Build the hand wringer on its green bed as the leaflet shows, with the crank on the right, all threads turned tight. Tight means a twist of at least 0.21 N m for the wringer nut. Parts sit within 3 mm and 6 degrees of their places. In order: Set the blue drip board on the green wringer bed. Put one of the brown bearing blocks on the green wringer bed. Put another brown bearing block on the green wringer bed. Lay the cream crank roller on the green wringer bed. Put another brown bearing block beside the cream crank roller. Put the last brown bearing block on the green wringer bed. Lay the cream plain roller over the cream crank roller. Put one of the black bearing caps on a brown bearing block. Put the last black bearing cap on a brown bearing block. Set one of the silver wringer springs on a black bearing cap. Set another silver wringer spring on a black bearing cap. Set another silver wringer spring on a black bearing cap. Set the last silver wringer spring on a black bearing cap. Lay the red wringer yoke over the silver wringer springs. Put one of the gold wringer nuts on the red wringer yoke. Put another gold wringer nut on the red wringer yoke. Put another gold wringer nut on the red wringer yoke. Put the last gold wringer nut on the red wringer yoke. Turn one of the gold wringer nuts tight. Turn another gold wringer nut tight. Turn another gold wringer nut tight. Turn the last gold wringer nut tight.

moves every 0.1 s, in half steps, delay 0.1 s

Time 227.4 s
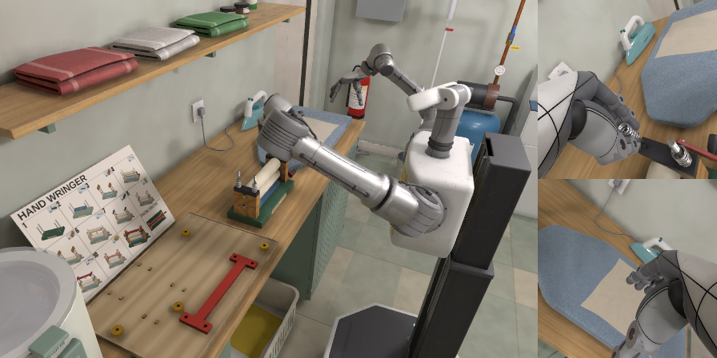C533 R585659657500600500406500535104t509490633i525612635m507613635r489613631e678663646 L503673584503599510534509406008t517461634i526438636m507437635r489454560e508607467

Lt498486496i498511496
Lt498486496
L501500497t498486496
L501510497t498486495
L501524497t498486495
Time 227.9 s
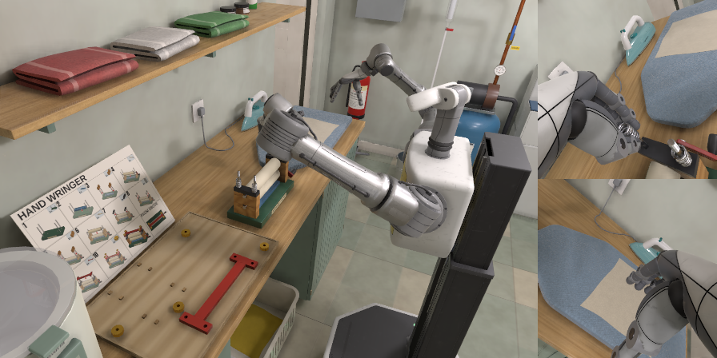C533 R585659657500600500406500535104t509490633i525612635m507613635r489613631e678663646 L503673584503599510534509406008t517461634i526438636m507437635r489454560e508607467

L502536495t498486495
L502542495t498486495
L501534497t498486495
L501522497t498487496
L501508497t498486495
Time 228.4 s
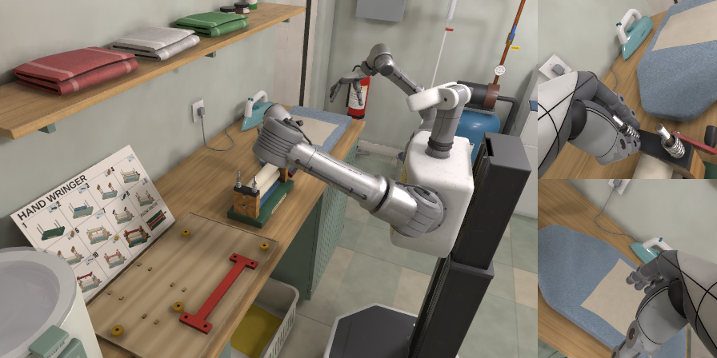C533 R584659657500600500406500535104t509490633i525612635m507613635r489613631e678663646 L503682584503599510534509406008t517461634i526438636m507437635r489454560e506612468

Lt498486495
Lt498487495
Lt497487496
Lt498490497i498508497m500504498
Lt499496499i499503499m500501499
Lt500501500i500499500m500499500
hold
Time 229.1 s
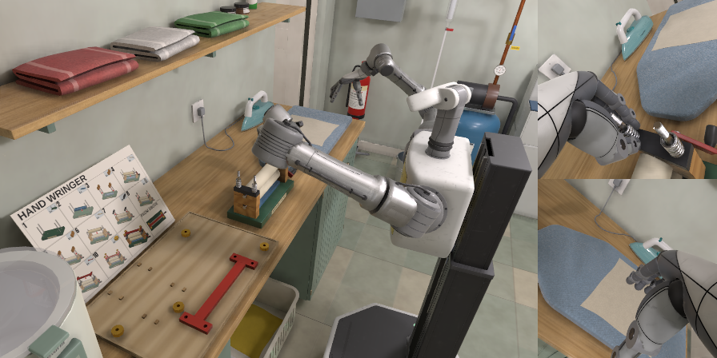C533 R585659657500600500406500535104t509490633i525612635m507613635r489613631e678663646 L503682584503599511534509406008t517462634i526438636m507436635r489454560e505613468

L502498495t500501500m500499500
L502482495t500502500i499500500
L502458495t499504500i500498500m500497500
L500426491501498502500t499507500i500492499m500493500r500501503e522452495
L499408480t499509500i500488498m500491500r500501506
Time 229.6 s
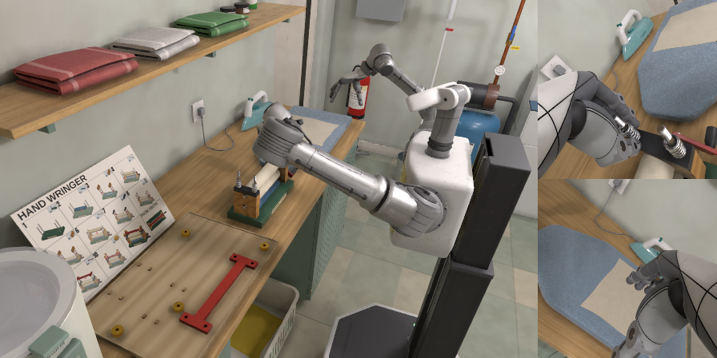C533 R584659657500600500406500535104t509490633i525612635m507613635r489613631e678663646 L503679584503599510534509407013t516464634i526435636m507434635r489454560e506611467

L494420449498494501500t499506500i499489498m500494500r500501507
L485446415497490499500i499496500r500501506
L476470393497486499500t500501500i499501501r500501505e508476412
L475484387497486499500i500503501r500501504e510482407
L477494388497486499500e512490406
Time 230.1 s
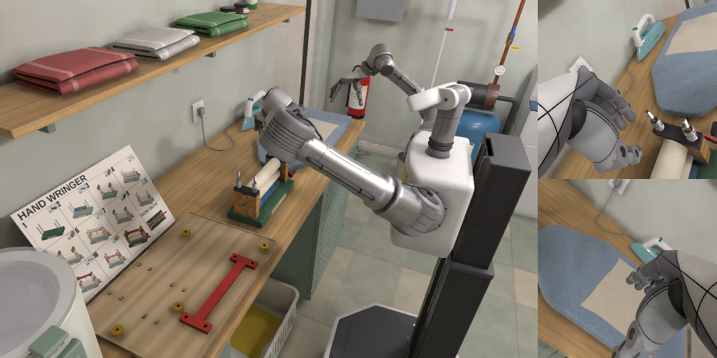C533 R585659657500600500406500535104t509490633i525612635m507613635r489613631e677663646 L499662569502599510541509409031t515472634i526424635m507426635r489456569e510600452

L478498389497484499500e514498407
L477502388496484500500e517502408
L476506386496484500500e520506408
L476508386496484500500e523508411
L477510388496482500500e527512414
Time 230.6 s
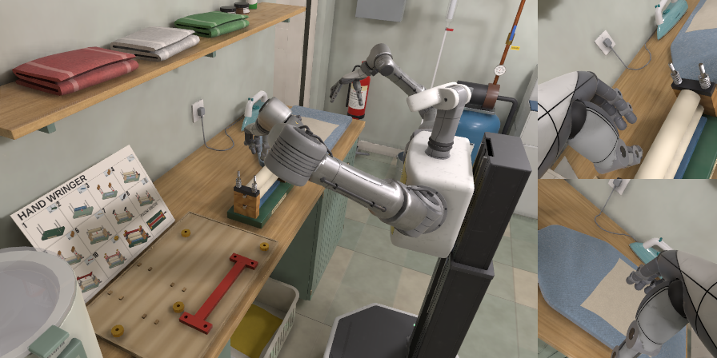C533 R585659657500600500406500535104t509490633i525612635m507613635r489613631e678663646 L493662544500600509552507415030t515472634i526426635m507426635r489456571e514599426

L477512388496482500500e530516414
L477516388497482499500e533518417
L477518388496482497500
L477520388495482498500
L475522389495482498500
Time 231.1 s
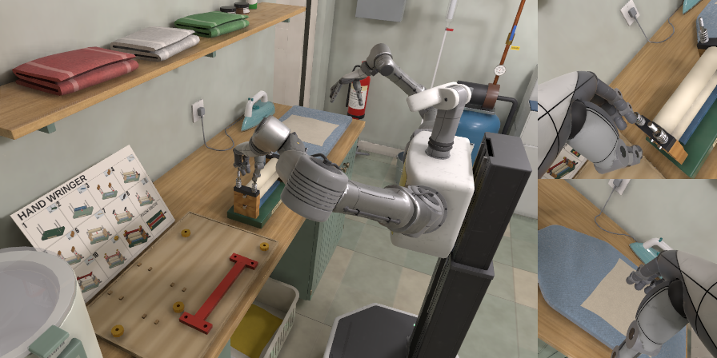C533 R585659657500600500406500535104t509490633i525612635m507613635r489613631e678663646 L486666512499600507565506425030t515472634i526426635m507426635r489456571e522604403

L476524390497482499500
L477524392497482499500
L478528389496482500500e549526438
L477530392496482500500
L478532394497484499500
